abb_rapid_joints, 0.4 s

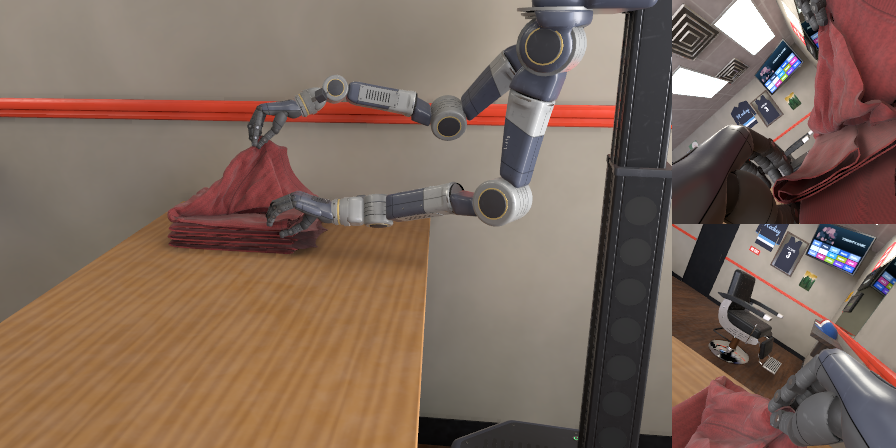R joints 7 54 -30 52 37 -36 -4, 761 -51 1037, 39 29 -87, 85 25 47, 0, tips 15 41 125, 23 51 126, 2 49 125, -12 47 122, -27 48 109. L joints -16 17 -8 56 -109 -34 117, 652 102 871, 76 12 -64, -63 -10 -77, 25, tips 15 -27 125, 21 -67 125, 4 -67 125, -12 -66 122, -27 -71 109. Torso joints 660. Base. Camera 119 1511 1309, 26 -92 -28, -96 -27 0
T_ROB_R: MoveAbsJ [6.9,53.8,-30.3,52.3,37.1,-36.1,-4.2], vmax, fine, tool0;
T_ROB_R: g_MoveTo 0.0;
T_ROB_R: Set_thumb [14.6,41.0,124.6];
T_ROB_R: Set_index [22.8,50.9,125.8];
T_ROB_R: Set_middle [1.7,49.4,125.3];
T_ROB_R: Set_ring [-12.3,47.0,121.6];
T_ROB_R: Set_little [-27.5,48.5,109.4];
T_ROB_L: MoveAbsJ [-15.7,17.2,-7.7,55.9,-109.1,-33.7,117.1], vmax, fine, tool0;
T_ROB_L: g_MoveTo 25.3;
T_ROB_L: Set_thumb [14.8,-26.6,124.7];
T_ROB_L: Set_index [20.8,-67.3,125.2];
T_ROB_L: Set_middle [4.0,-66.5,125.4];
T_ROB_L: Set_ring [-12.2,-65.8,122.0];
T_ROB_L: Set_little [-27.5,-70.6,109.5];
Set_torso [659.5];
Set_base [0.0,0.0,0.0];

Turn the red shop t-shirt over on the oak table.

T_ROB_R: Set_thumb [19.6,78.0,104.8];
T_ROB_R: Set_index [17.7,27.8,113.8];
T_ROB_R: Set_middle [4.6,38.7,119.2];
T_ROB_R: Set_ring [-12.4,47.4,121.7];
T_ROB_R: Set_little [-27.5,48.4,109.4];
T_ROB_L: MoveAbsJ [-16.0,17.1,-7.3,56.7,-108.1,-33.5,115.7], vmax, fine, tool0;
T_ROB_L: g_MoveTo 11.1;
T_ROB_L: Set_thumb [14.9,-34.8,124.8];
T_ROB_L: Set_index [20.8,-61.0,125.2];
T_ROB_L: Set_middle [4.0,-58.5,125.5];
T_ROB_L: Set_ring [-12.2,-56.2,122.0];
T_ROB_L: Set_little [-27.6,-62.5,109.5];
Set_base [0.1,0.0,0.0];
